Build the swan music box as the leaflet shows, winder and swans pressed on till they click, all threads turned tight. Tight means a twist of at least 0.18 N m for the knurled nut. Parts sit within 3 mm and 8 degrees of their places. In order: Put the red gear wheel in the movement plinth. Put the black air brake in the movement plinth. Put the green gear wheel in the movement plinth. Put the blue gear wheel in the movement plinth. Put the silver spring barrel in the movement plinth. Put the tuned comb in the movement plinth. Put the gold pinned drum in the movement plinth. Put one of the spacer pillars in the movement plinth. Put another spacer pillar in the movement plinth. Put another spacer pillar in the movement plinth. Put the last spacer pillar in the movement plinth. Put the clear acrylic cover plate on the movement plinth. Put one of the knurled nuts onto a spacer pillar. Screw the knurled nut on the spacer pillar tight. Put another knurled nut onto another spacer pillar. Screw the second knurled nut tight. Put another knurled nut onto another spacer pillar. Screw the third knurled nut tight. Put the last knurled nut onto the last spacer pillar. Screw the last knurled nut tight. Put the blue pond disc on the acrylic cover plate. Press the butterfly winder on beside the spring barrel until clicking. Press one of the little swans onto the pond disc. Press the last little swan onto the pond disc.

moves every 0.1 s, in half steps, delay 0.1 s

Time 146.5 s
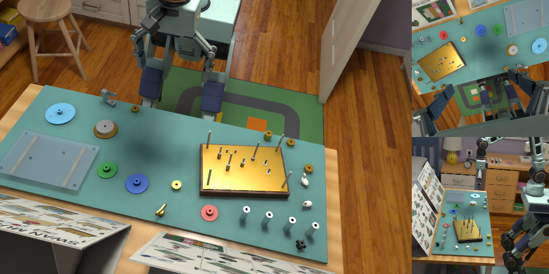C551 R492625396500600500402500522138e497517476

hold
R500506500
R500520500e500518500
R500536500e500536500
R500546500e500544498
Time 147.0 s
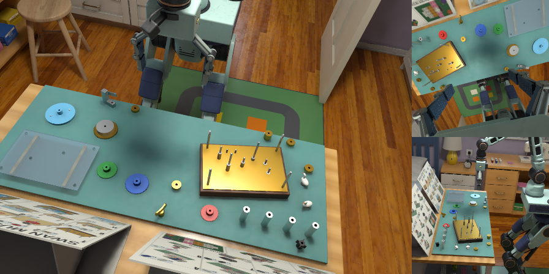C551 R492628396500600500402500522138e497519475

R500550500e499542496
R500544500e500540498
R500534500e501540504
R500518500e502530508
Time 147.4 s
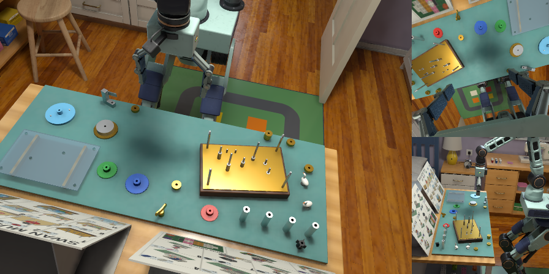C551 R492637396500600500402500522138e496528475

hold
R500498500
hold
hold
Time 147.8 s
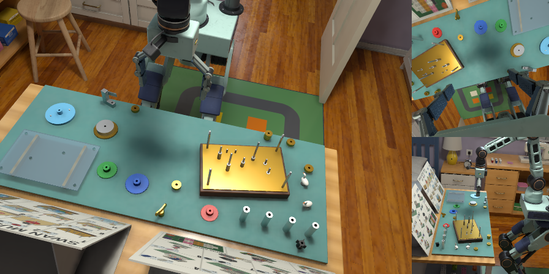C551 R492639396500600500402500522138e497532476

R504492481500498500460
R510482456500496500460
R520476429500492500460
R526474412500490500460
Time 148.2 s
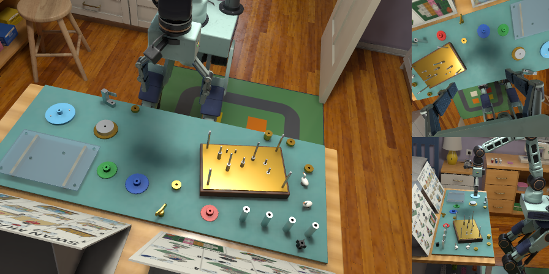C551 R494636390500600500402500520120e497533472

R532482402500490500460
R537494399500488500460
R541516404498488499460
R544536409498488499461
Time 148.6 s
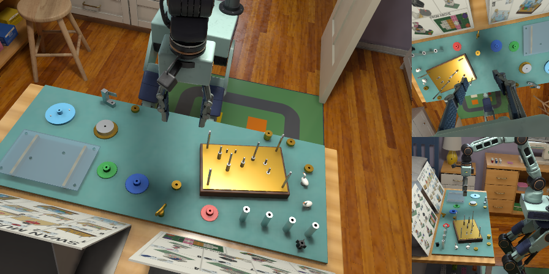C551 R501633368500600501401500512063e498541455

R544554418498488500500
R546566425498490500500
R544578434498490499500
R540582443498490499500
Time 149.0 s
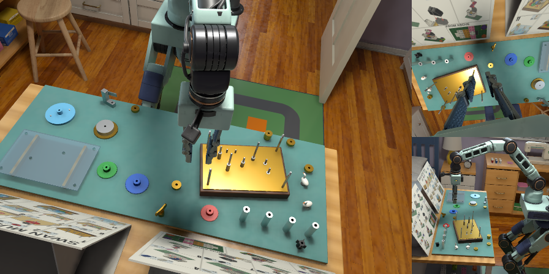C551 R510645351500600501400500504031e501554438

R536582452496492501500
R532570463496494501500
R523552476498494499500
R513532485
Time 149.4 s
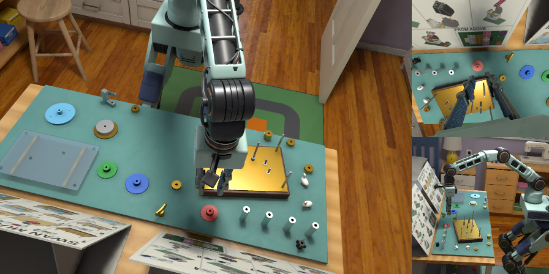C551 R518662342500600501400500498031e505569426

R506516492
R503506497
hold
R500500500
hold
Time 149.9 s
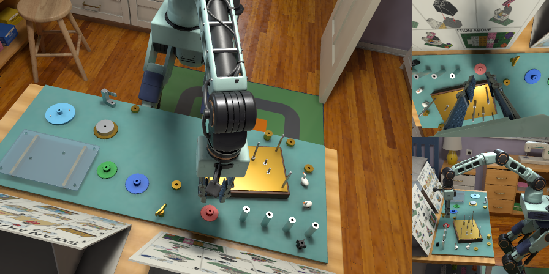C551 R519665340500600500400500497031e506572424

hold
hold
R500518498
R501536496
R501540494
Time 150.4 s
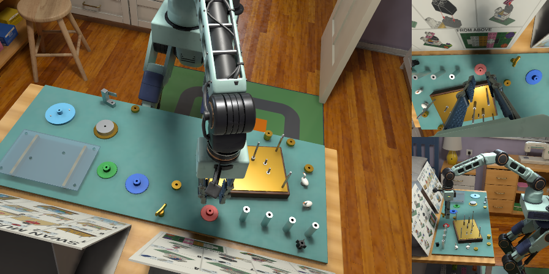C551 R519666340500600500400500497031e506573424

R499528496
R500514498
R500508498
hold
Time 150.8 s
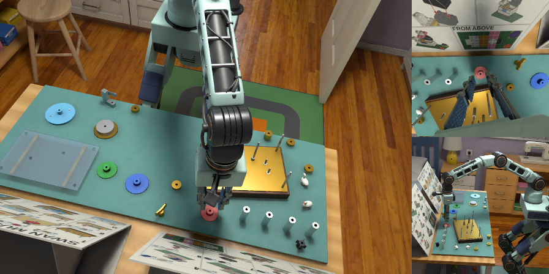C551 R519672339500600500400500497031e506576422

hold
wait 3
R500514502500500502500
R500530502
R500536502
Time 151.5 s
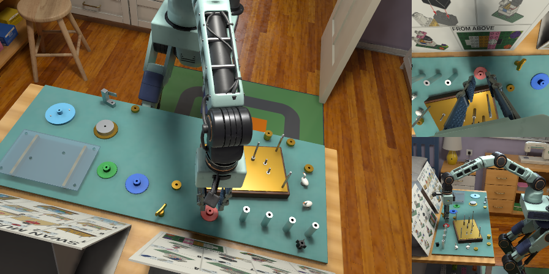C551 R519674339500600500400500497031e506577422

R498532500
R500524500
R500518500
R500510500
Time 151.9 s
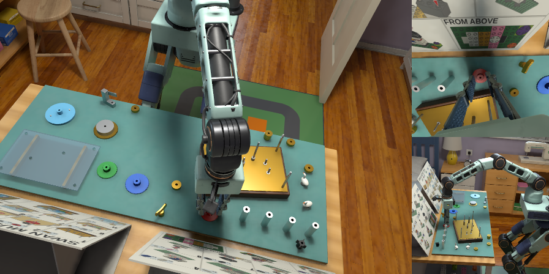C551 R519681339499600500400500497031e507579420

R500504500
R500502500
R500500500498500500469
R500500500
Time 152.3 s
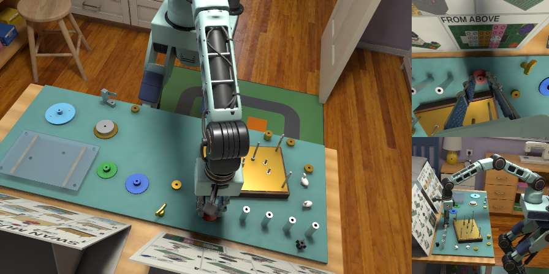C551 R519682339499600500400500497031e507580420

hold
hold
hold
hold
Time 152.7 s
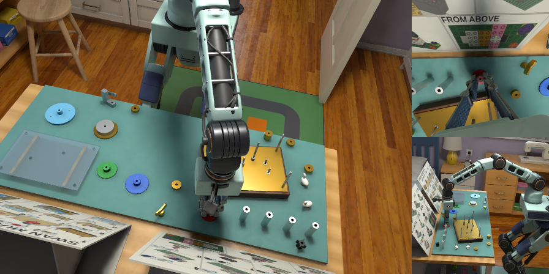C551 R519682339499600499400499497016e507579420

hold
hold
R503480503500498500500
R508458508500496500500
R522442522502490500500
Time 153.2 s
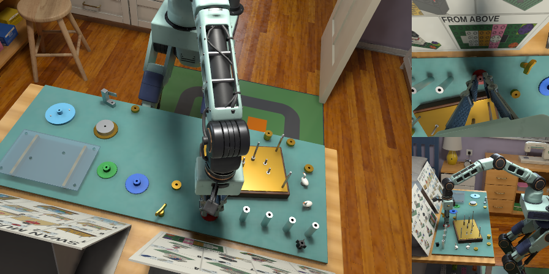C551 R519681340499600499400499496016e507578421

R539438536502484500500
R555440551500480500500
R566444560500474500500
R571446565502472501500
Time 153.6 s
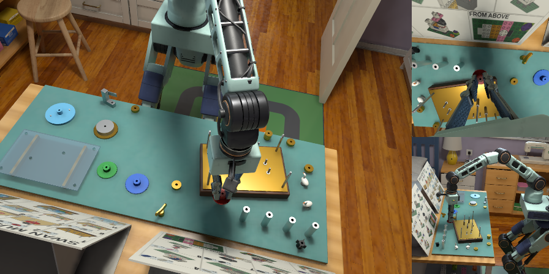C551 R527668347500600499401500485016e509567428

R567450566502472501500
R569450566502472500500
R571448565502472500500
R569456564502472500500
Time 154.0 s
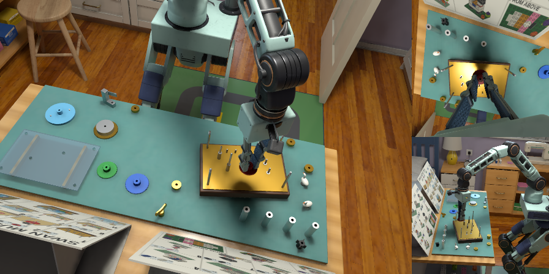C551 R542657361499600499407499464016e513555438

R563474559502474500500
R543512541502482500500
R524548521502492501500
R510568508
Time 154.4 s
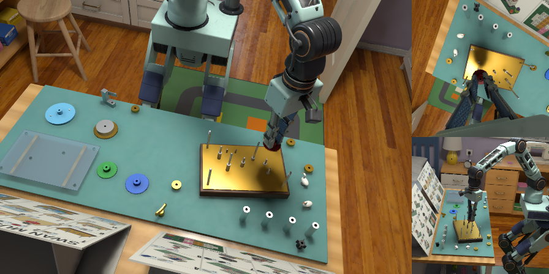C551 R556652373499600499415499448016e516550445

R502566501
R498552500500500498500
R498534499
R498518499
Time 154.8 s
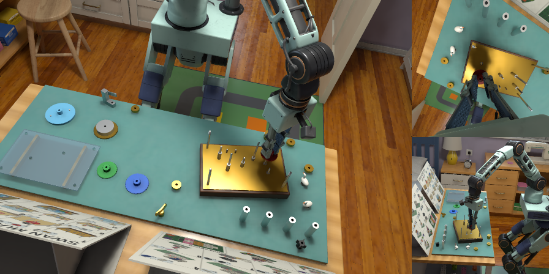C551 R557665374499600501415500447016e518554441

R500508500
hold
hold
hold
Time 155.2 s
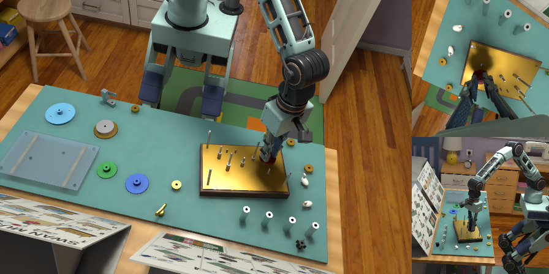C551 R557668374500600500415500447016e518555440

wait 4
R500502498498500500500
R500506498
R500508500498500500500
R500510500
R500512500
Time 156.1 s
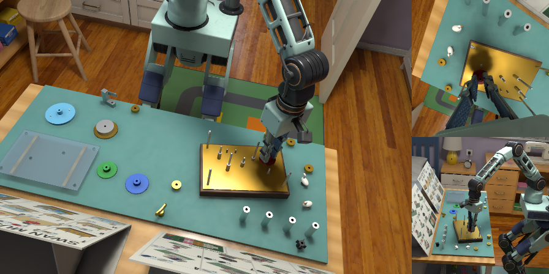C551 R557669374499600499415499447016e519555440

R498516500
R498520500
R500520500
R500514500
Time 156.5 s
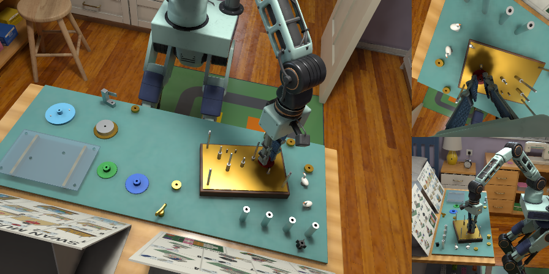C551 R557672374499600499415499447016e519556439

R500508500
hold
hold
hold
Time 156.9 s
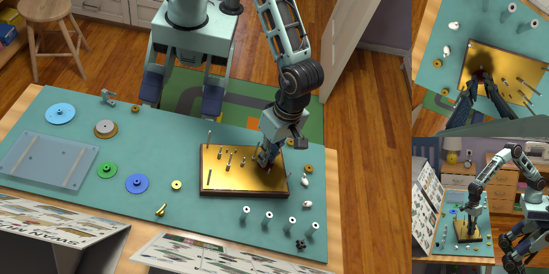C551 R557674374499600499415499447016e519557438

R500500500500500500510
R500500500500500500508
hold
hold
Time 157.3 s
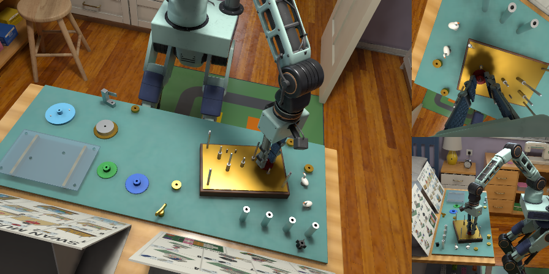C551 R556674374499600499415499447024e519557438

R500488500
R500468500
R500448500
R500436500
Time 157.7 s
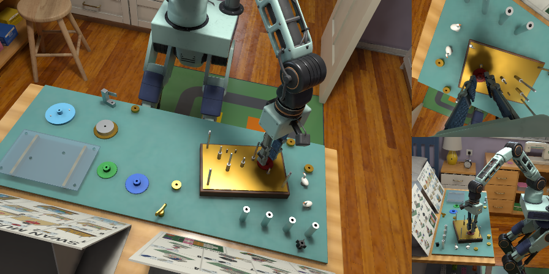C551 R557670374499600499415499447024e519556440

R500430498
R499426496
R488442482500506500510
R471470457500516500500
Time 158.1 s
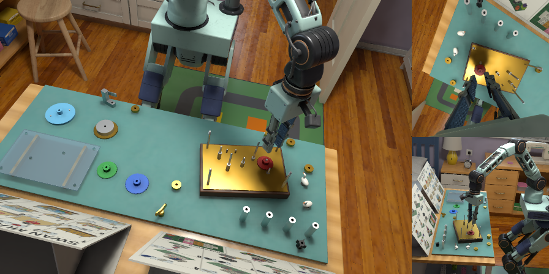C551 R556654373500600498415499447024e517551444

R456498435502522500500
R446522420502526500500
R443534415500528500500
R442536413500530500500
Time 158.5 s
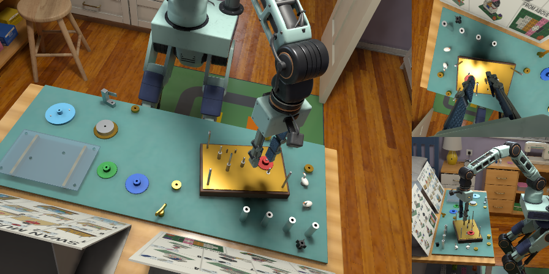C551 R546655358499600500407499463034e515556438

R445536415500530498500
R446536420500528498500
R453530431498522500500
R468522450498516500500
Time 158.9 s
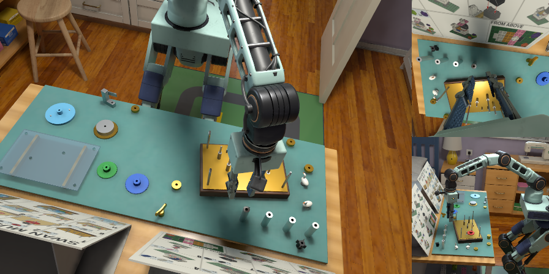C551 R535662343500600501402500482034e513572425

R480512470498510500500
hold
R500500498
hold
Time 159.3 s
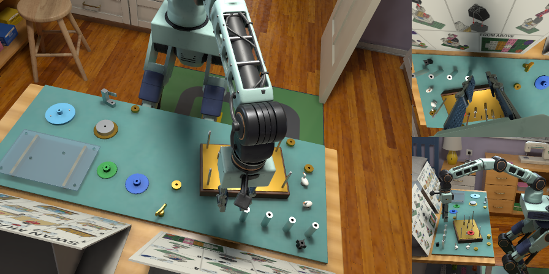C551 R530665335500600500401500490034e512581420

hold
B500501500
B501506500
B502512500
B502518500
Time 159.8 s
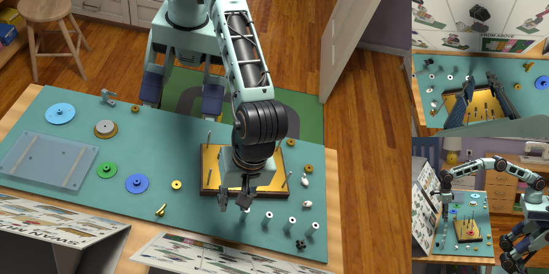C551 R530665335500600500401500490034e513581420

B503523500
B503527500
B504531500
B504533500
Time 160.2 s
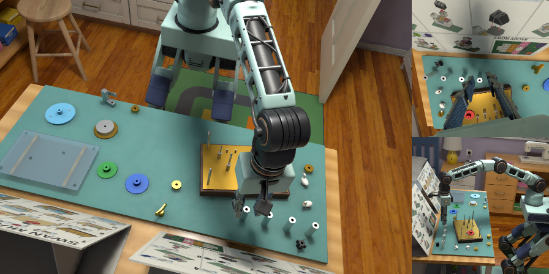C551 R540665332500600500401500490034e522581417

B504534500
B504534500
B505534500
B504533500
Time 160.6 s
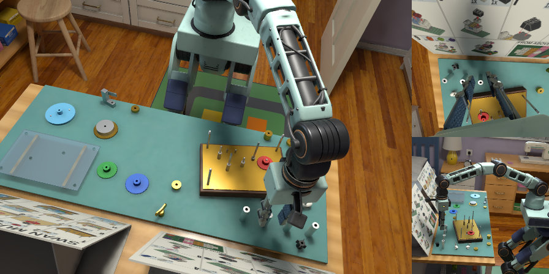C551 R554665327500600500401500490034e536581412

B504529500
B503525500
B502520500
B502515500
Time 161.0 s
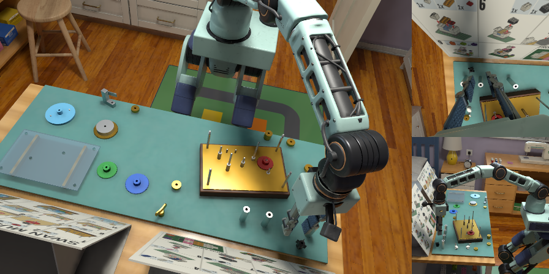C551 R567665322500600500401500490034e548581407

B501509500
hold
hold
hold
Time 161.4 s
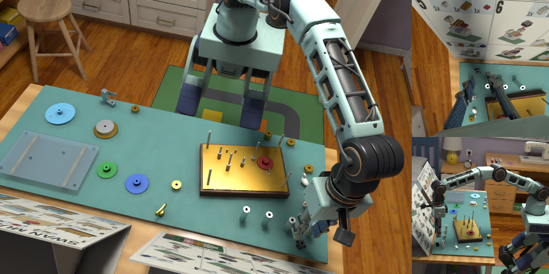C551 R571665321500600500401500490034e552581406

hold
hold
R506514501
R512528499
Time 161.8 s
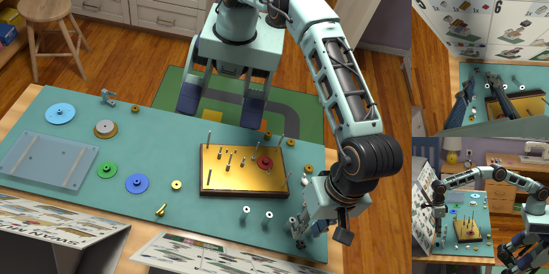C551 R570665321500600500401500490034e552581406

R512528499
R508518500
R504510501
R504506499
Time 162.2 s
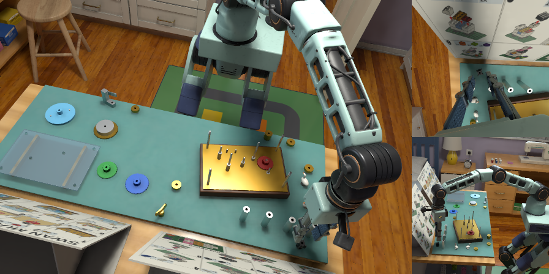C551 R573670321500600500401500490034e554583405

hold
hold
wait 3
R500516498502498500500
R499532496
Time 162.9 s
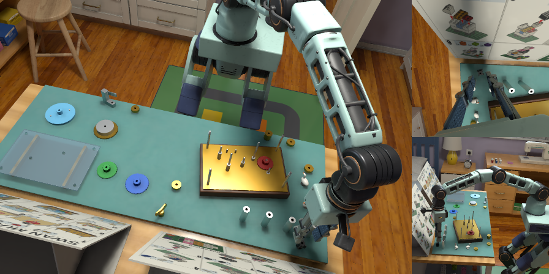C551 R573671321500600500401500490034e554584405

R499540496
R500534498
R500528498
R500520500
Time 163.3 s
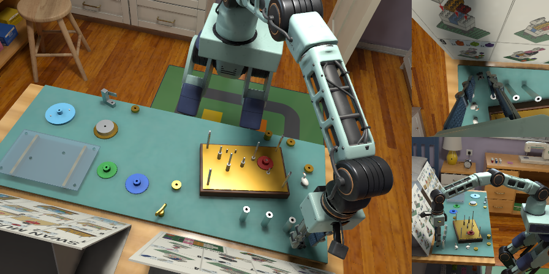C551 R573678320500600501401500489034e554588403

R500512500
R500506500
hold
hold
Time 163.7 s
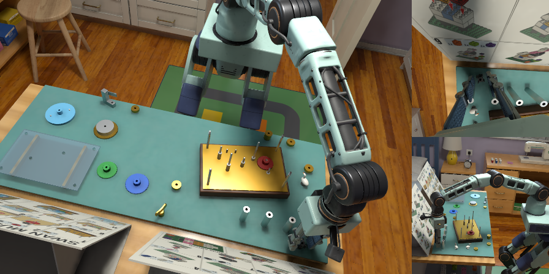C551 R573681320500600501401500489034e554590402

R500500500500500500466
hold
hold
hold
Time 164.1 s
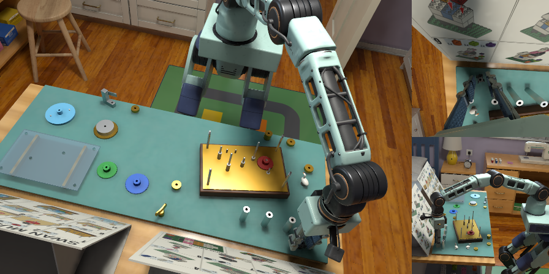C551 R573681320500600501401500489025e554590402

hold
hold
hold
hold
R500478500
